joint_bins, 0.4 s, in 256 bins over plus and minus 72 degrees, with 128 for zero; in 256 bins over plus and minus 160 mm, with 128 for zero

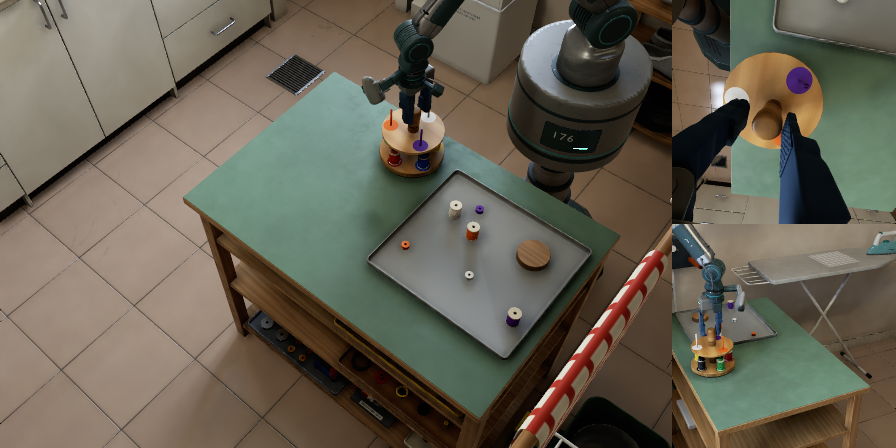R joints 58 30 114 0 37 66, 287 -417 978, -1 0 -100, 83 -55 -1, 43. Torso joints 247. Base. Camera 1568 -211 2331, -55 -18 -81, -26 96 -4

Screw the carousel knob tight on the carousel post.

126 126 132 129 126 43 123 128 128 128 128
